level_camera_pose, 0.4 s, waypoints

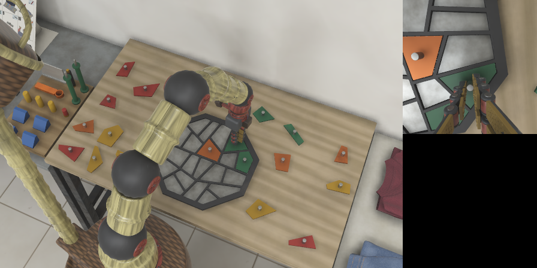R 118 1516 923, 1 100 0, 57 0 82, 11. Base. Camera 1550, -1 85 53, 100 1 0
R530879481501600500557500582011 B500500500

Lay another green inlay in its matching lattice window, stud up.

R530879481501600500557500582025
